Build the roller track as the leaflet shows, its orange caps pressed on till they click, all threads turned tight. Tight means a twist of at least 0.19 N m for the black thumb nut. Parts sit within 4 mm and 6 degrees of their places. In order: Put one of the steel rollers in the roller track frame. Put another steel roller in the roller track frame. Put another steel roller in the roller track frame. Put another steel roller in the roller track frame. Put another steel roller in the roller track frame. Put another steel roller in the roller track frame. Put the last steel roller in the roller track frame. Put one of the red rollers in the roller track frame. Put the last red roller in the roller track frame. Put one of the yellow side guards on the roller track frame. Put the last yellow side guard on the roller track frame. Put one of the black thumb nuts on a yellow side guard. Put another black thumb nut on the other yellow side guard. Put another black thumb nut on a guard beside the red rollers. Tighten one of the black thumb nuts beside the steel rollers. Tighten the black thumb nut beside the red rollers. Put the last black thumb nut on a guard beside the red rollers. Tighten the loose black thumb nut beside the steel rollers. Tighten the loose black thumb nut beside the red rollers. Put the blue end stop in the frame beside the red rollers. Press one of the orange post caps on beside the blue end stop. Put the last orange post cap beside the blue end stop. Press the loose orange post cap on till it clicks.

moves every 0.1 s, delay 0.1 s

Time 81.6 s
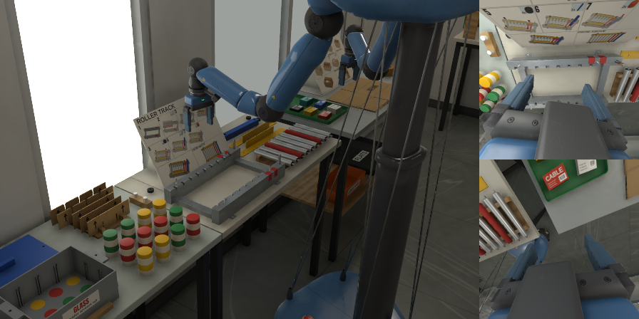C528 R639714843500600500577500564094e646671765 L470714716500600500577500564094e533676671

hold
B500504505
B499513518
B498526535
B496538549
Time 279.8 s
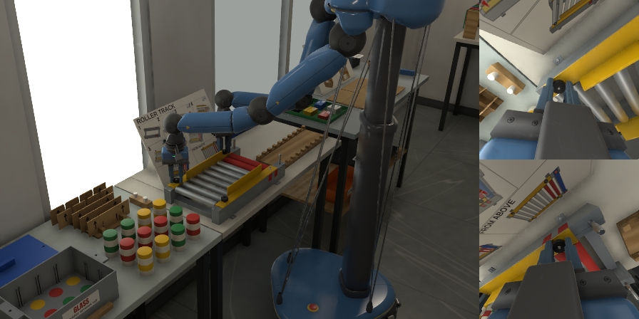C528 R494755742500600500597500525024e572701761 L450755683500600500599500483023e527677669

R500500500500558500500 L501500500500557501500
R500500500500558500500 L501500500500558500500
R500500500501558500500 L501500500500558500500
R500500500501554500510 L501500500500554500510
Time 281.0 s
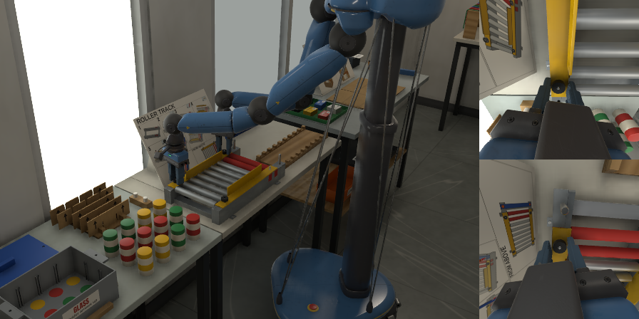C528 R494755742500600500599500484032e572701761 L450755683500600500582500442032e527677669

R501500500500443500500 L500499500500445500500
R500500500500442500500 L500499500500445500500
R500499500500442500500 L500500500500445500500
R500499500500443500500 L500500500500445500500
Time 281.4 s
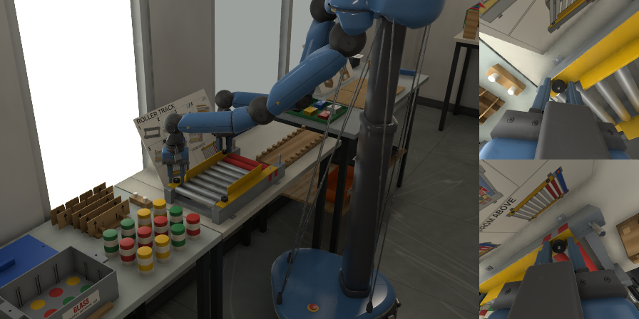C528 R494755742500600500575500566032e572701761 L450755683500600500597500523032e527677669

R500500500501443500500 L501500500500445500500
R500500500501442500500 L501500500500445500500
R500500500500442499500 L500500500500445500500
R501500500500443499500 L500499500500445500500
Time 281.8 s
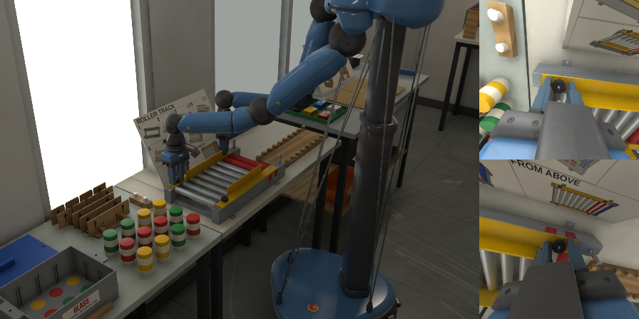C528 R494755742500600501496499600032e572701761 L450755683500600500547500588032e527677669

R500499500500443500500 L500499500500445500500
R500499500500442500500 L500500500500445500500
R500500500500442500500 L500500500500445500500
R500500500500443500500 L500500500500445500500
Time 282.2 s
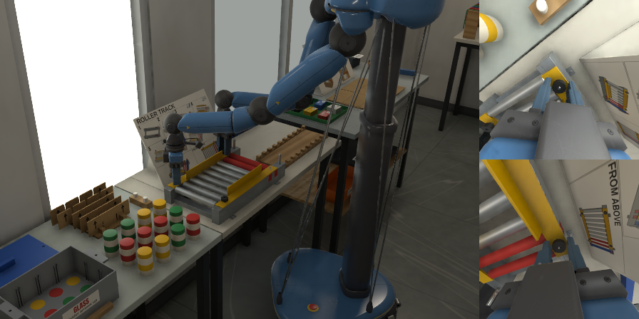C528 R494755742500600501421500561032e572701761 L450755683500600500466500594032e527677669

R501500500500443500500 L500499500500445500500
R501500500500442500500 L500499500500445501500
R500500500500442500500 L500499500500445501500
R500499500500443500500 L501500500501448500481
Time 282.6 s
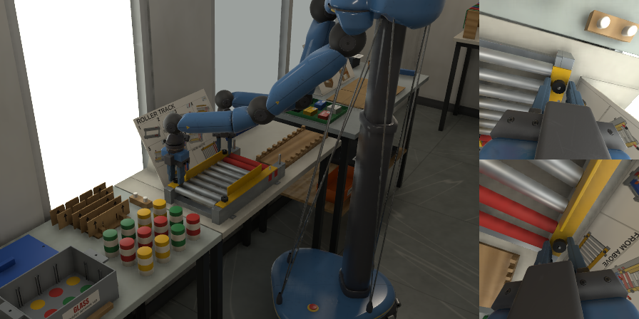C528 R494755742500600500402500478032e572701761 L450755683500600499407500537032e527677669

R500499500500443500500 L501500500501466500500
R500500500500442500500 L500500500500486500500
R500500500500442500500 L501500500500496500500
R501500500500446500481 L501500500500499500500
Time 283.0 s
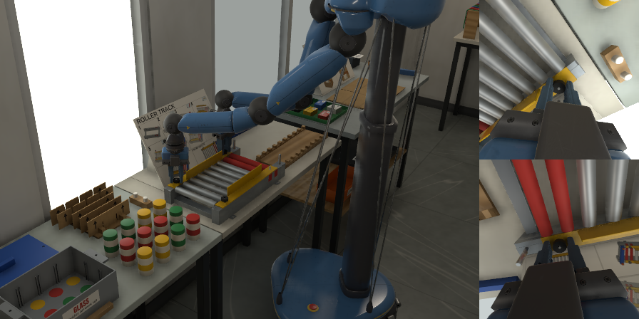C528 R494755742500600500455500411032e572701761 L450755683500600500400500495024e527677669

R501499500500465500500
R500499500500486500500
R500500500500496500500
hold
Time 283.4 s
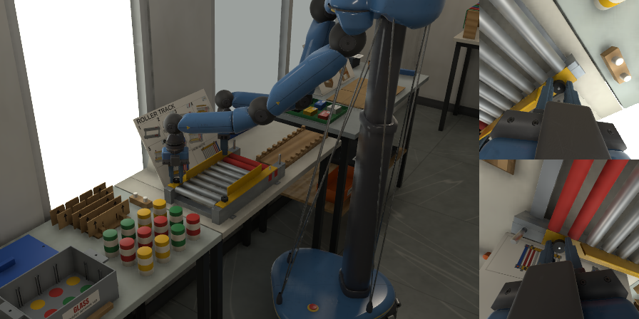C528 R494755742500600500497500400024e572701761 L450755683500600500400500495024e527677669

hold
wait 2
R500500501500525500500 L501500500500523500500
R500500501500550500500 L501500500500546500500
R500500501500558500500 L501500500500554500500
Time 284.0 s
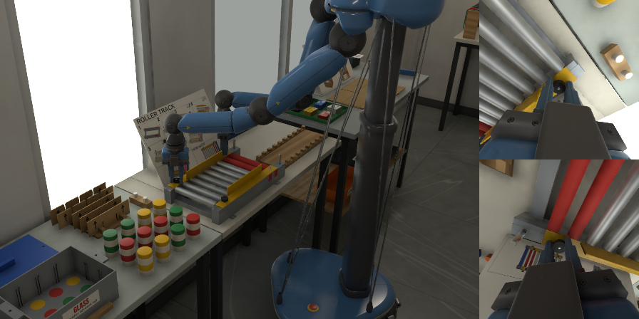C528 R494755742500600500472500404023e572701761 L450755683500600500402500519024e527677669

R500500501500559500500 L501500500499555500500
R500500501500560500500 L501500500499555500500
R500500501500559500500 L501500500500555500500
R500500501500559500500 L501500500500554499500
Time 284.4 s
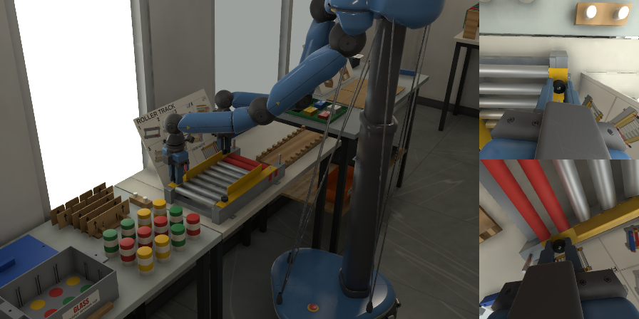C528 R494755742500600500408500461023e572701761 L450755683499600500447499585024e527677669

R500500501501559500500 L501500500499554499500
R500499501501560500500 L501500500499554500500
R500499501500560500500 L501500500500555500500
R500499501500559500500 L501500500500555500500
